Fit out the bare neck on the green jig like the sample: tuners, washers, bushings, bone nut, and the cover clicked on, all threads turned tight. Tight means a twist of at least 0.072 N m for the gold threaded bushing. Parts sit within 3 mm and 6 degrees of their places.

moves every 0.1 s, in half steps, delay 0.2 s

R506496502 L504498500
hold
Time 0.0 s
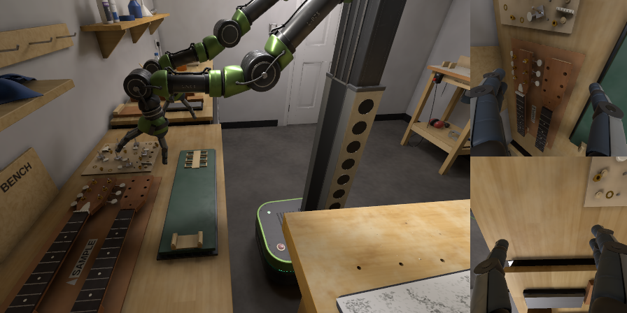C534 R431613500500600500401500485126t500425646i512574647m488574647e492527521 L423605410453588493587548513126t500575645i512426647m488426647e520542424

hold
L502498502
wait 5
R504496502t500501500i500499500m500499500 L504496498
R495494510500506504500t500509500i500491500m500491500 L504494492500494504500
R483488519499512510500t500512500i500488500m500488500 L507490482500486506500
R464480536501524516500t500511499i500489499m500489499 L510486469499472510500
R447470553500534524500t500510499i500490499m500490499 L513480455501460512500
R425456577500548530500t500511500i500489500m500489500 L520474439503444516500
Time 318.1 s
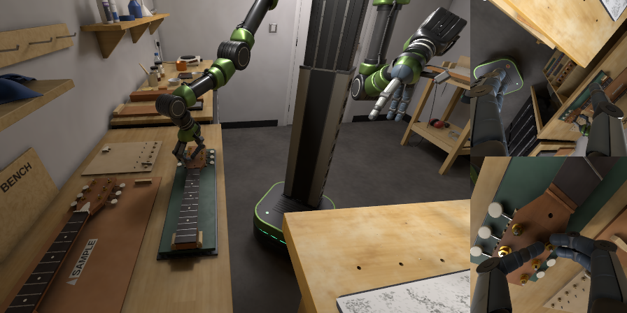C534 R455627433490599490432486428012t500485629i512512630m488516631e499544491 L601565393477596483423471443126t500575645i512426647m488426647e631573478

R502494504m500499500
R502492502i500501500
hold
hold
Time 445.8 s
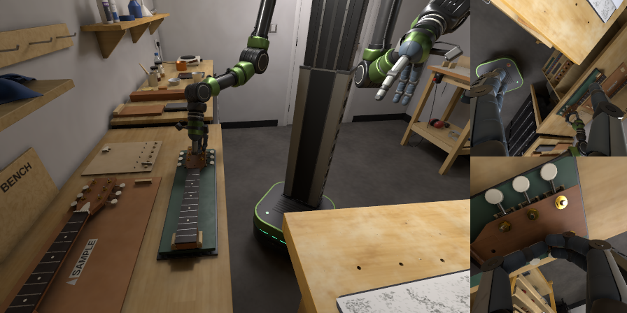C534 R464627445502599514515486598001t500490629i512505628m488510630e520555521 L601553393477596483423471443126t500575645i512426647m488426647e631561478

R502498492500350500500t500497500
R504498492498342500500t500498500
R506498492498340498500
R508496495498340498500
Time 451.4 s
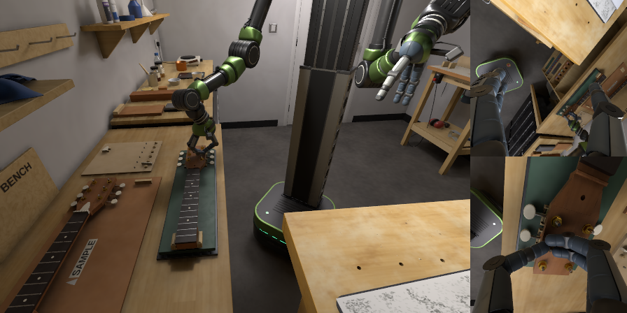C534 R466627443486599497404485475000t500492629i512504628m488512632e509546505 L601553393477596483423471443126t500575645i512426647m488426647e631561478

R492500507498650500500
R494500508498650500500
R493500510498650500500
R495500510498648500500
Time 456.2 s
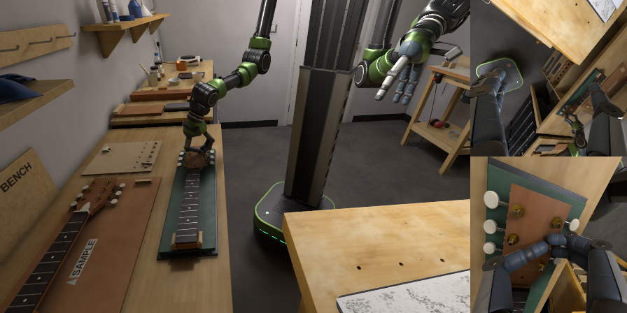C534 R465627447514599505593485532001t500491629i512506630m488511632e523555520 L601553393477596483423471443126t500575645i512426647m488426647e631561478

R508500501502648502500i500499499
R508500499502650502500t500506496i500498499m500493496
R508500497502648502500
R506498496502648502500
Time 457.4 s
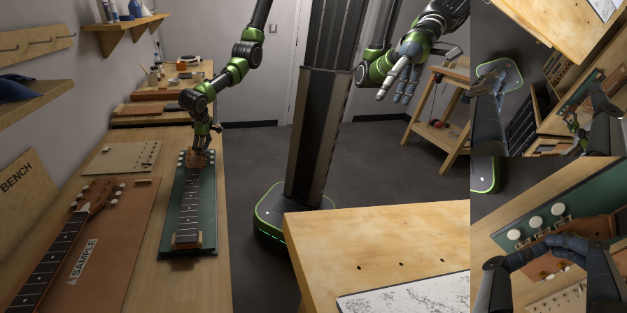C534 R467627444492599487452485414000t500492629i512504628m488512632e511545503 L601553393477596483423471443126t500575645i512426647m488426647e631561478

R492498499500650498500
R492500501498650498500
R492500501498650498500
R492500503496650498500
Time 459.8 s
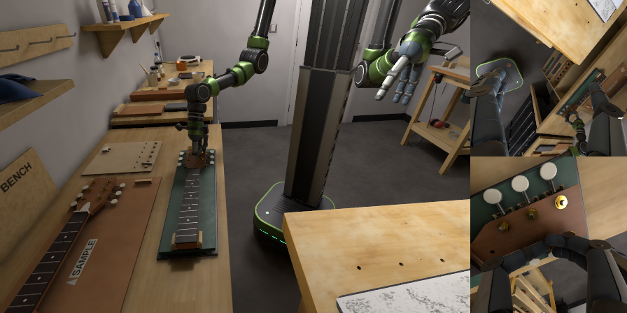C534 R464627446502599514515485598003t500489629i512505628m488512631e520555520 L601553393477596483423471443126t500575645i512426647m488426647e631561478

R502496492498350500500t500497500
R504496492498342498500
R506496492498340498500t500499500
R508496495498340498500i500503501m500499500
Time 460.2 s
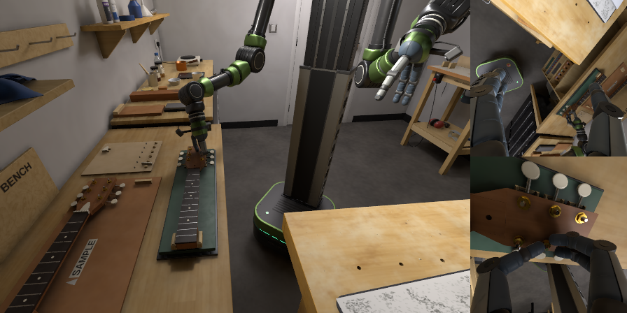C534 R464627445492599513448484584010t500485629i512509628m488515631e516553517 L601553393477596483423471443126t500575645i512426647m488426647e631561478

R510498497498340498500i500504502
R510498499500340496500m500499499
R512498501500340496500
R512496503502342498500
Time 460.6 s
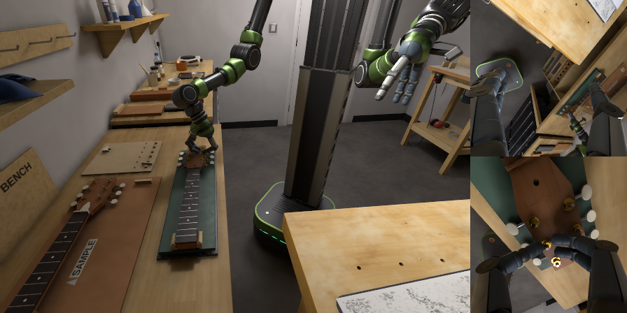C534 R464627444485599502402485514012t500485629i512512630m488515631e511548510 L601553393477596483423471443126t500575645i512426647m488426647e631561478

R510496505502342498500
R510498507502342498500
R507498508502340498500
R507498510502340498500
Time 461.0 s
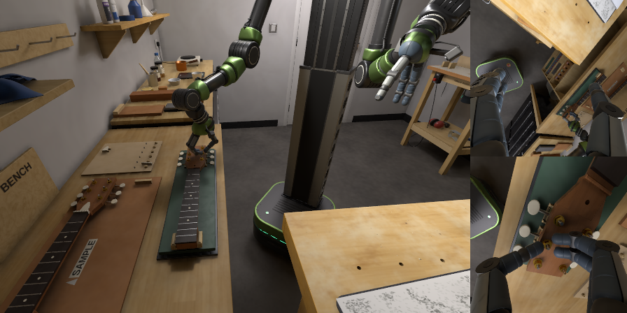C534 R466627444489599490426485434012t500485629i512513630m488514630e509545504 L601553393477596483423471443126t500575645i512426647m488426647e631561478

R503498512502340500500
R503498512502340500500
R499498512502340500500
R499498512502340500500
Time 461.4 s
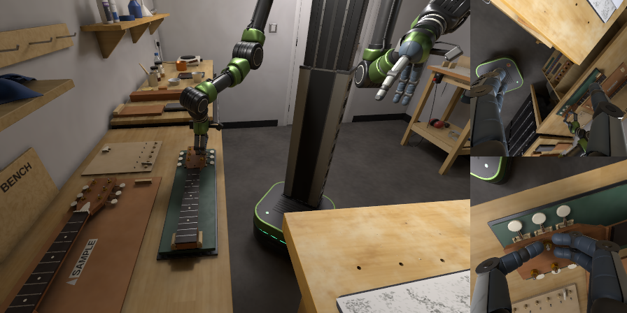C534 R467627444502599485513485402012t500485629i512513630m488514630e514548505 L601553393477596483423471443126t500575645i512426647m488426647e631561478

R495498512502340502500
R493498510500340502500
R494498508500340502500
R492498507500340502500
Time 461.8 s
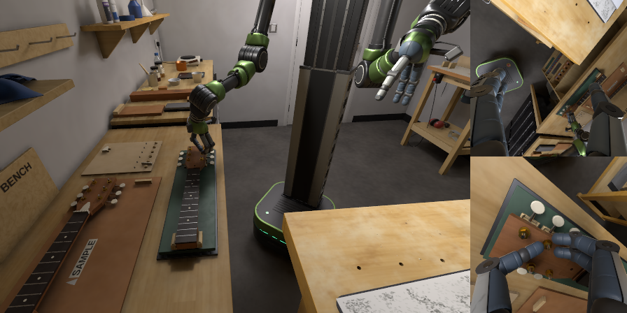C534 R466627446513599492584485447012t500485629i512513630m488514630e520552512 L601553393477596483423471443126t500575645i512426647m488426647e631561478

R492498505500342502500
R490498501500348502500
R490502499498370504500
R492504499498398504500t500504500i500496500m500496500
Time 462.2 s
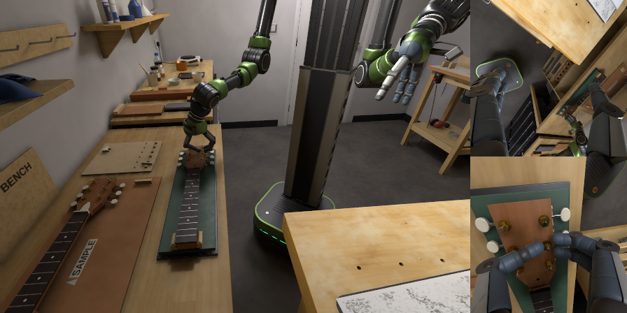C534 R466627446515599504597484520012t500485629i512513630m488514630e522555518 L601553393477596483423471443126t500575645i512426647m488426647e631561478

R494504500498436502500t500505500m500495500
Rt500505500i500495500m500495500
R500500502t500505500i500495500m500495500
R502500502500502500500t500503500i500495500m500500499
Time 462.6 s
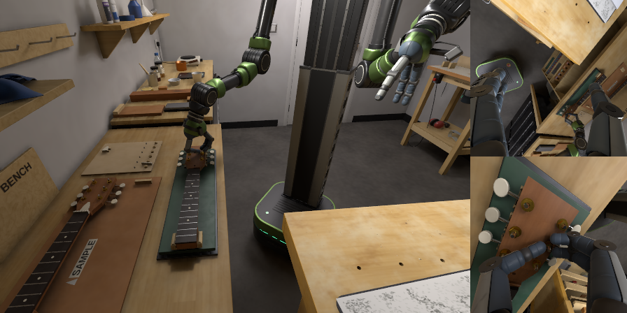C534 R464627446510599510573486567005t500488629i512510630m488511631e523556521 L601553393477596483423471443126t500575645i512426647m488426647e631561478

R502500504500530500500t500501500i500500499m500498499
R504500504500562500500t500503497i500500499m500496497
R508500504500600500500t500505496i500499498m500494497
R510500505500628500500t500504497
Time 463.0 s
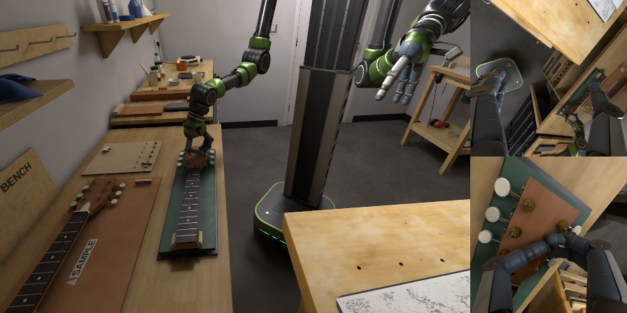C534 R464627446511599509579486559001t500491629i512507630m488511631e523556521 L601553393477596483423471443126t500575645i512426647m488426647e631561478

R510500503500646502500t500505497i500498499
R508500501500654502500m500493497
R508498501502656502500t500506497
R506498498502656502500i500499500
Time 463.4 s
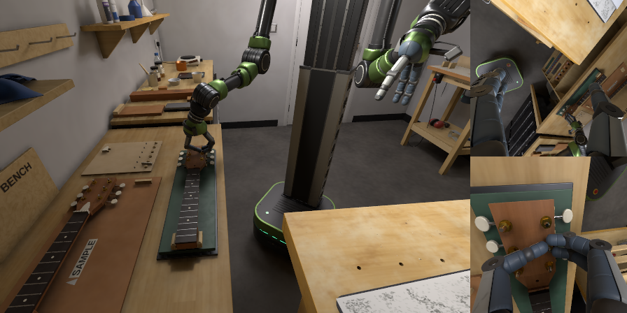C534 R466627447515599500599485502000t500491629i512505628m488511631e523555518 L601553394477596483423471443126t500575645i512426647m488426647e631561478

R506498496502656502500m500492496
R504498496502656502500i500499500
R502498494502656500500
R500498494502656500500
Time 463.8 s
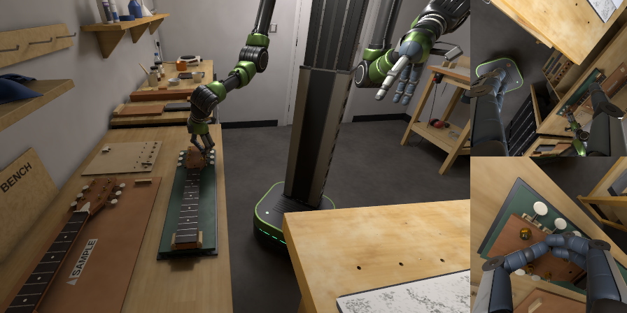C534 R467627446508599488559485421000t500491629i512504628m488511632e518551510 L601553393477596483423471443126t500575645i512426647m488426647e631561478

R500498494502656498500
R498498496502652498500
R498498496502634498500
R498498498502608498500t500504498m500493497
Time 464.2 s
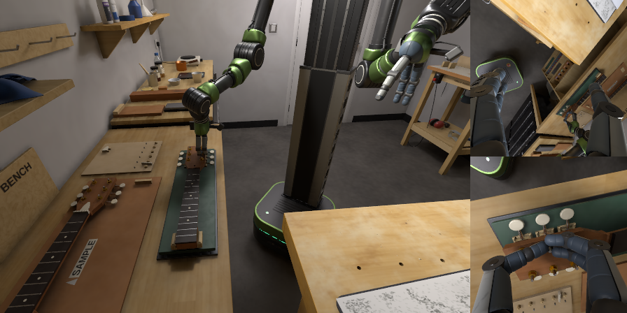C534 R467628444496599486480485403000t500491629i512504628m488511632e513546504 L601553393477596483423471443126t500575645i512426647m488426647e631561478

R498498500500570498500t500501499m500498499
R498498502500534498500t500499500i500501500m500501500
R500496504498492498500t500497500i500502500m500502500
R502492506500456498500t500496500i500504500m500504500
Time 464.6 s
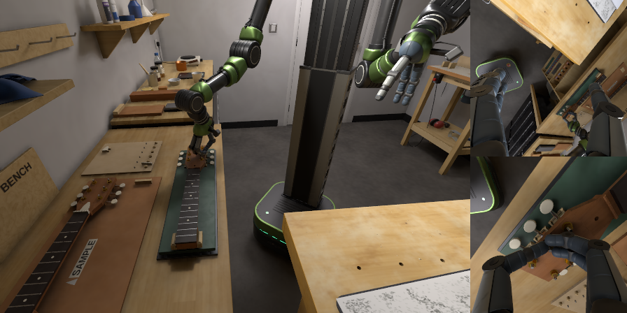C534 R466627444490599490439486422000t500491629i512504628m488511632e510545503 L601553393477596483423471443126t500575645i512426647m488426647e631561478

R504492506500420498500t500495500i500505500m500505500
R504494506500392500500i500507501m500502499
R503496508500376500500t500498501i500506502m500500499
R503498510500374500500t500499501
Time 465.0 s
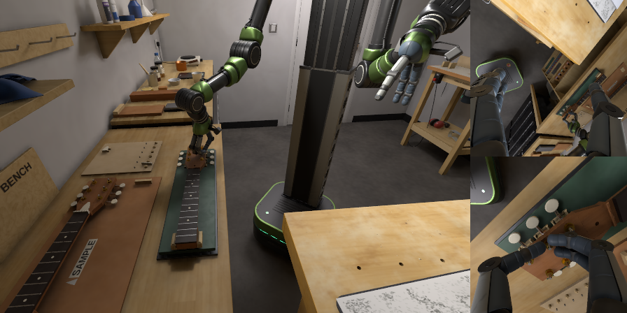C534 R466627444494599488459486410008t500487628i512508628m488515632e511545503 L601553393477596483423471443126t500575645i512426647m488426647e631561478

R501502510502386500500
R499504508502408500500i500502501m500499500
R500506506502438500500
hold
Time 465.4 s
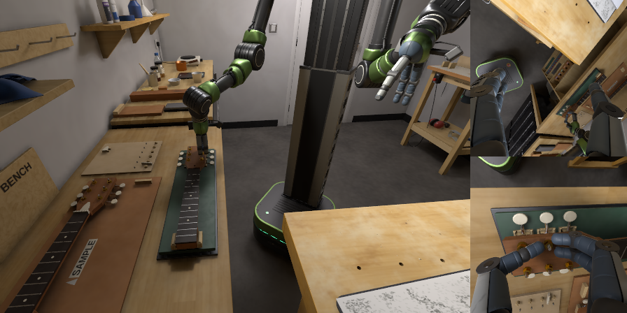C534 R467627445503599486523486404011t500485629i512513630m488515631e515548506 L601553393477596483423471443126t500575645i512426647m488426647e631561478

hold
hold
hold
hold
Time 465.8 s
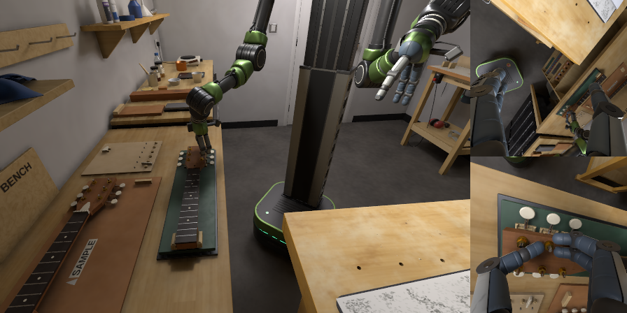C534 R467627445506599488542487410012t500485629i512514631m488514631e516549507 L601553393477596483423471443126t500575645i512426647m488426647e631561478

R504498502498486500500
R504498502498472500500t500504500i500496500m500495500
R504498502498472500500t500505500i500495500
Rt500505500i500495500m500494500
Rt500505500i500495500m500499499
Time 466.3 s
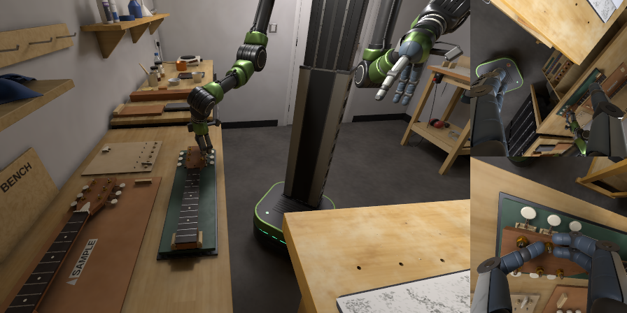C534 R467627445507599488549486414008t500487629i512512631m488512631e517550508 L601553393477596483423471443126t500575645i512426647m488426647e631561478

Rt500499500i500495500m500500499
Rt500501499i500500499m500497498
Rt500503498i500499499m500495498
Rt500506496i500498498m500493497
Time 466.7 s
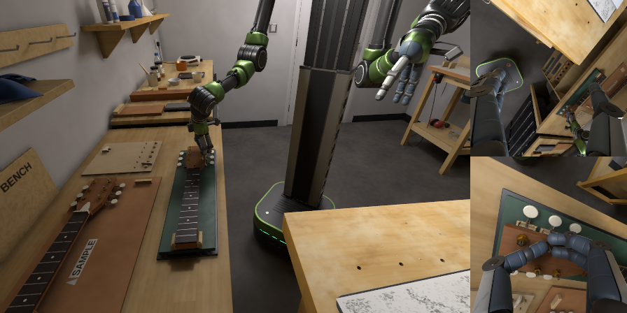C534 R467627445508599488553486417001t500490629i512507630m488511631e518550509 L601553393477596483423471443126t500575645i512426647m488426647e631561478

R500500502500502500500t500507496i500497498
R500500500500516500500
R502500500500534500500m500492496
R502500498498548500500
R502498498500552500500
R502498498500538500500
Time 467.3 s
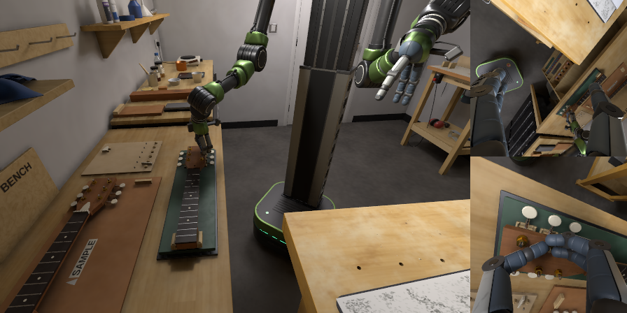C534 R467627445507599488548486413000t500491629i512504628m488511632e517550508 L601553394477596483423471443126t500575645i512426647m488426647e631561478

R502498500500522500500
hold
hold
hold
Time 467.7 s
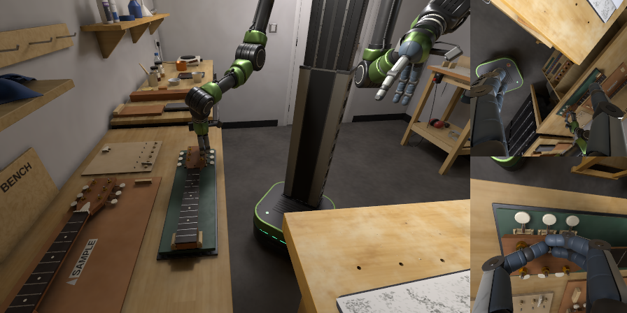C534 R467627445504599486527486405000t500491629i512504628m488511632e516548506 L601553393477596483423471443126t500575645i512426647m488426647e631561478

hold
R500500502t500512492i500495497m500486492
R500500504500502500500t500520484i500488492m500480486
Rt500523479i500486490m500476482
R500498502500506500500t500523479
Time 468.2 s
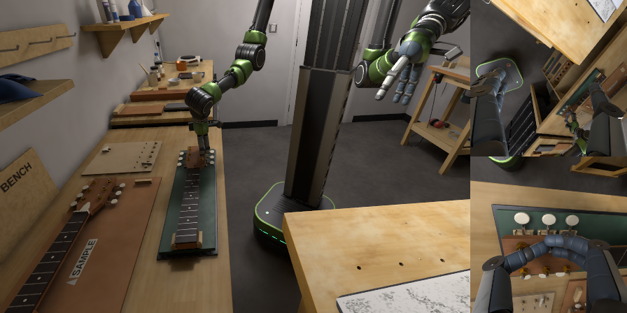C534 R467627445504599486525486404000t500492629i512501626m488511632e516548506 L601553393477596483423471443126t500575645i512426647m488426647e631561478

R502498502500526500500t500523479m500474481
R502498498500552500500t500523480i500491493
R502500496500574500500t500522482m500473480
R502500496500588500500
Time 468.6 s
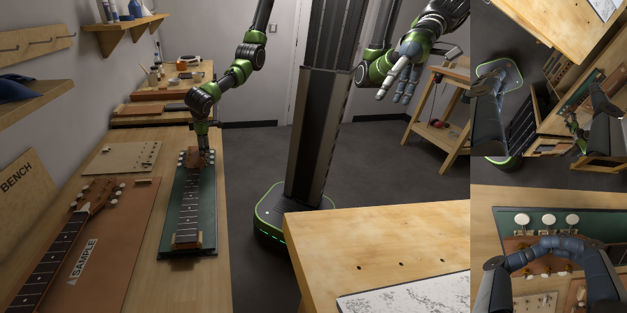C534 R467627445502599485514485402000t500493627i512498625m488513633e515548506 L601553394477596483423471443126t500575645i512426647m488426647e631561478

R500500496500596498500
R500500496500598498500i500491494m500472479
R500500496500598498500
R498500496500594498500
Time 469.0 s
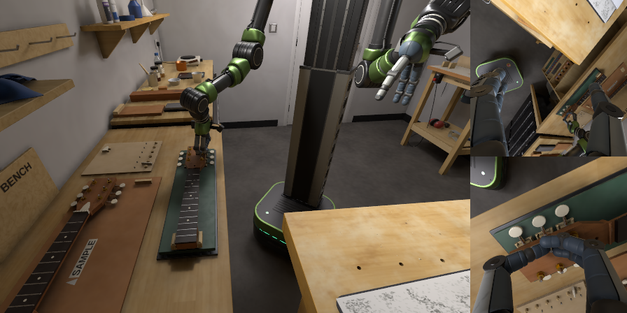C534 R467627444495599486466485407000t500493627i512498625m488513633e512546504 L601553393477596483423471443126t500575645i512426647m488426647e631561478

R498500498500586498500
R498500500500576498500
R498500500500564498500t500521483m500472478
R498500502500556498500
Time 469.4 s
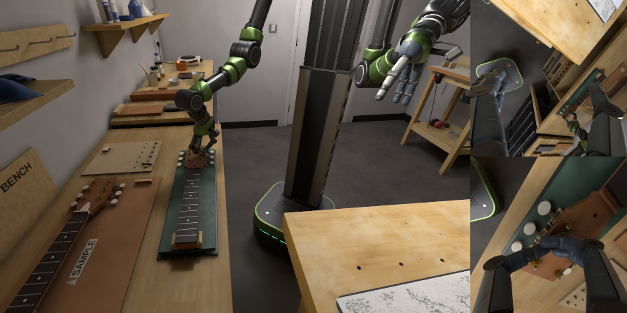C534 R467627443490599489430485430000t500493627i512497625m488513633e510545504 L601553393477596483423471443126t500575645i512426647m488426647e631561478

R498500502500552498500
R500500502500550498500
R500500502500550500500m500471477
R498502502500548500500
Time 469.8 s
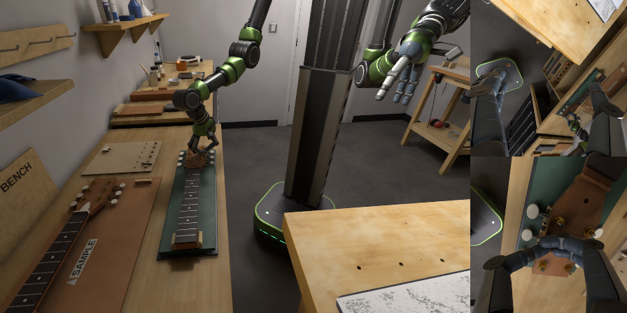C534 R467627443487599493412486455000t500493627i512497625m488513633e509545504 L601553393477596483423471443126t500575645i512426647m488426647e631561478

R504502506500548498500t500517486i500490494m500475482
R509500509500548498500t500511491i500490495
R513498509500548498500t500511492m500478485
R513498509500546498500t500511491i500489494m500478484
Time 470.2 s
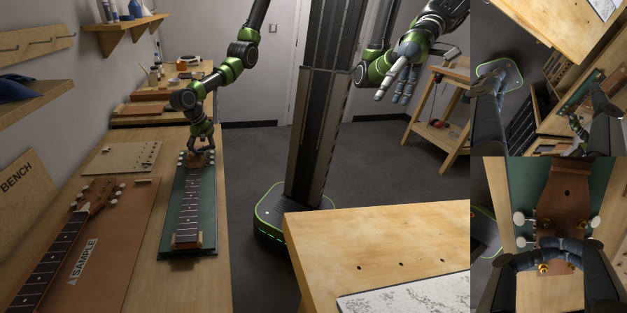C534 R464627442486599496403485479000t500506620i512496623m488505630e508545505 L600553393477596483423471443126t500575645i512426647m488426647e631561478

R513500509500534498500t500511491i500488494m500477483
Rt500512490i500487493m500475481
Rt500511490m500476482
Rt500508493i500490496m500478485
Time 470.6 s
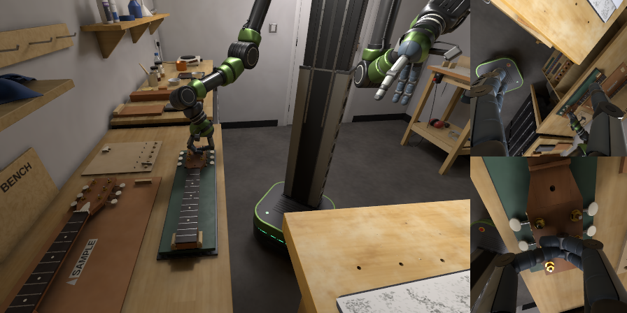C534 R464627442486599499401486502000t500507621i512496625m488506632e509546507 L600553394477596483423471443126t500575645i512426647m488426647e631561479

Rt500505495i500493497m500481487
Rt500502497i500496499m500483489
Rt500499500i500498501m500486492
Rt500496502i500501503m500488493
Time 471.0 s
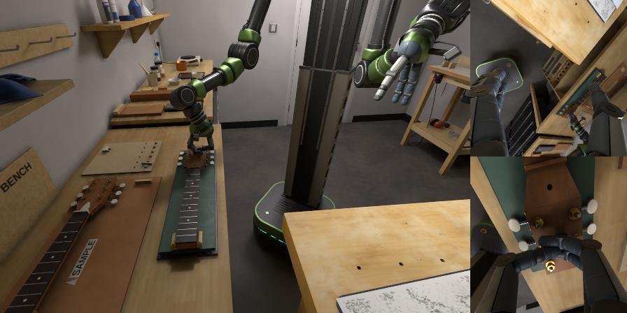C534 R464627443486599500401486504000t500507622i512496626m488506633e509547508 L600553394477596483423471443126t500575645i512426647m488426647e631561479

Rt500493504i500504504m500491495
R502498500500500500500t500493504i500506505m500493496
Rt500493504
Rt500494503
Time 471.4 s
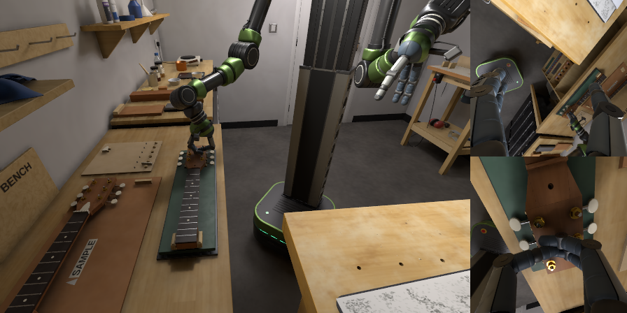C534 R464627443486599500401486504000t500504623i512495627m488507634e509547508 L600553394477596483423471443126t500575645i512426647m488426647e631561479

Ri500507505
R504498500t500494503
R502498502500500500500t500494502
Ri500508505
Ri500509506
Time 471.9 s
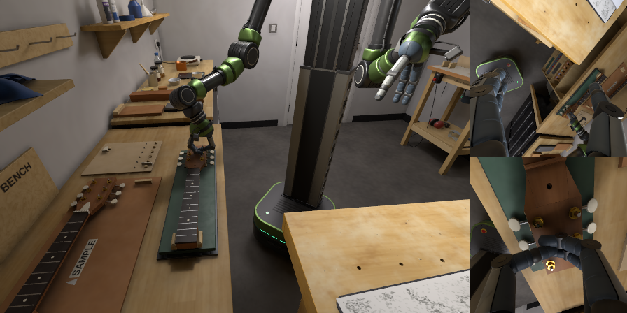C534 R464627443486599500401486505000t500503623i512495627m488506634e509546507 L601553394477596483423471443126t500575645i512426647m488426647e631561478

Rt500494502m500494496
hold
R508498501t500493503i500511507m500495496
R514502503t500489504i500516508m500500497
R518504503500496500500t500482504i500522508m500506497
Rt500480504i500525508m500508497
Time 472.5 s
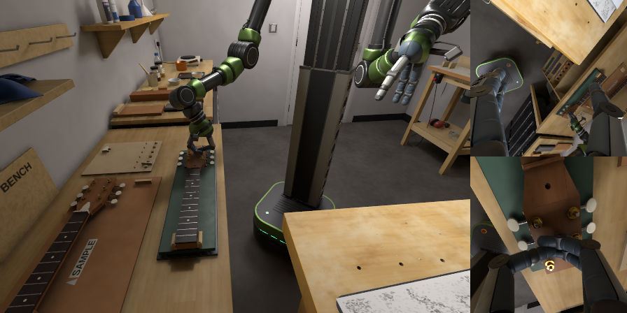C534 R463627443486599500401486505000t500501622i512494626m488505633e508546507 L601553393477596483423471443126t500575645i512426647m488426647e631561478

Rm500506498
Rt500491503i500512503m500504498
R502498502t500499502i500503500m500502498
Ri500500499m500501499
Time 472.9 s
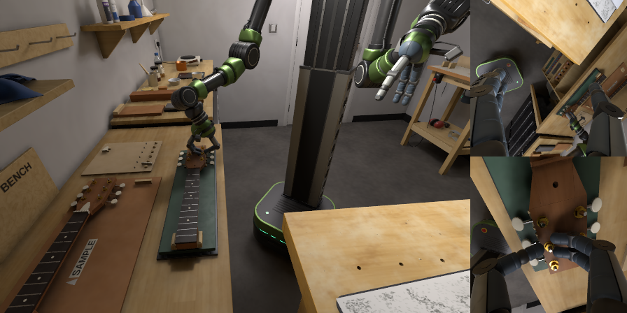C534 R466627443486599501401486504016t500482626i512516633m488514631e510547508 L601553393477596483423471443126t500575645i512426647m488426647e631561479

R500496502t500502501i500499498m500499500
R500494502i500499499m500499501
R502492502t500502501i500499499
R502492502i500499499
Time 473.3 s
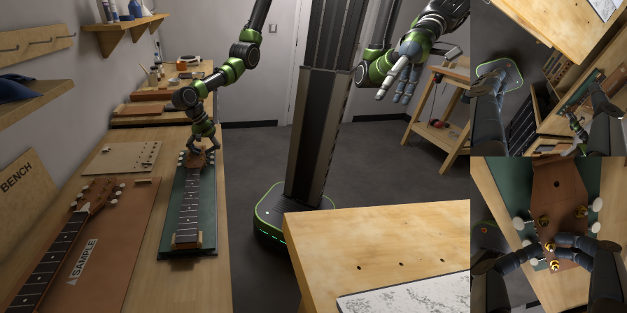C534 R466627443486599500401486504016t500483628i512516632m488515630e510547508 L601553393477596483423471443126t500575645i512426647m488426647e631561478

hold
Ri500499500
Ri500499500
Rt500501501
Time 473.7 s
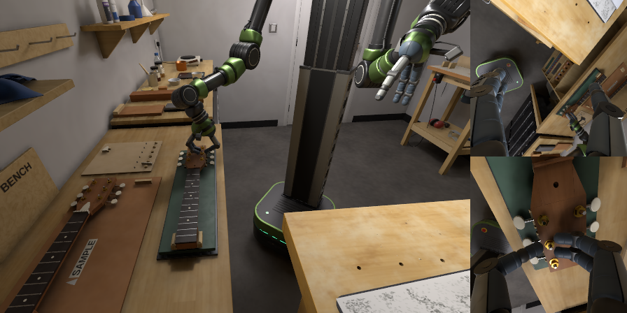C534 R466626443486599500401486504013t500484629i512515631m488514631e510547508 L601553393477596483423471443126t500575645i512426647m488426647e631561478

Ri500499499
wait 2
R498500502500478500500
R498502502500454500500
R498502502500426500500
R502502502500408500500
R504502502500408500500
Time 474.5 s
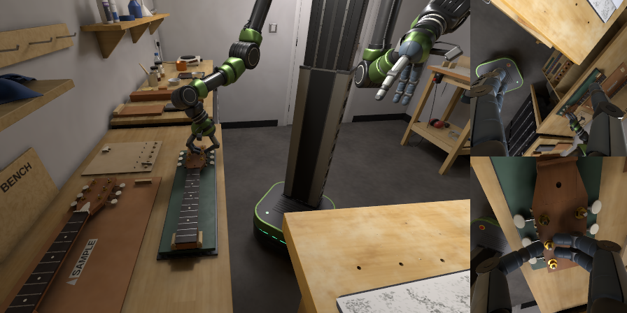C534 R465627443486599498401486490012t500485630i512514630m488514631e509546506 L601553394477596483423471443126t500575645i512426647m488426647e631561478

R506502504500418500500t500504500i500496500m500496500
R504500502500446500500t500505500i500495500m500495500
R504500504500470500500t500505500i500495500m500495500
Rt500500499i500495500m500495500
